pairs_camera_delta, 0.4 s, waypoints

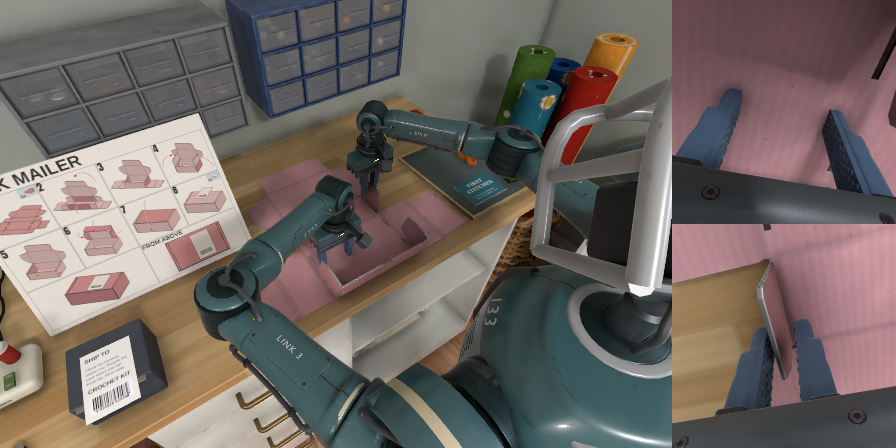R 87 -95 963, 2 68 73, -85 40 -35, 17. L 0 78 870, 2 66 75, -84 41 -34, 60. Base. Camera 706, -4 -68 -73

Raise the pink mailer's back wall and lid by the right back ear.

R: position x=-1 y=+0 z=+3 rotation rx=-0.1 ry=+0.3 rz=-0.3 grip=-6 | L: position x=+0 y=+12 z=+12 rotation rx=-0.4 ry=-0.3 rz=+0.1 grip=+1 | base forward=+0 left=+0 turn_left=+0.0
